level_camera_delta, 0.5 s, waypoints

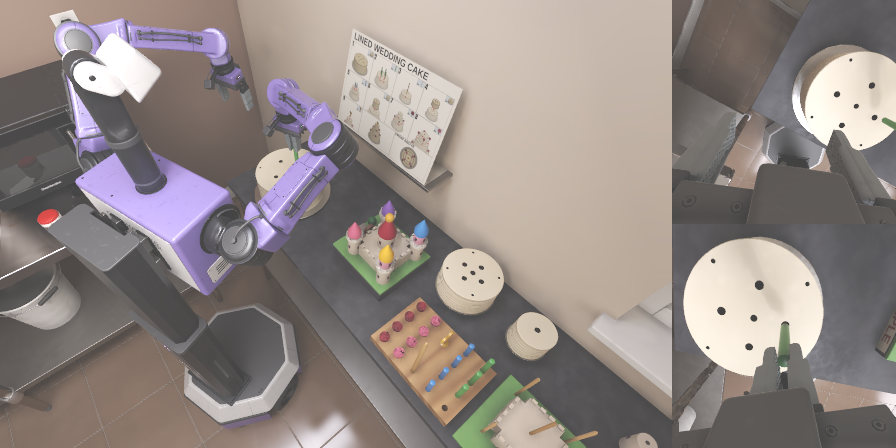R -151 805 952, 4 100 8, 88 0 -48, 12. L -345 720 1088, 7 99 12, 85 0 -53, 94. Base. Camera 1073, -1 79 61, 100 2 0

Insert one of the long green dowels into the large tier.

R497579494502500500488 L500500500
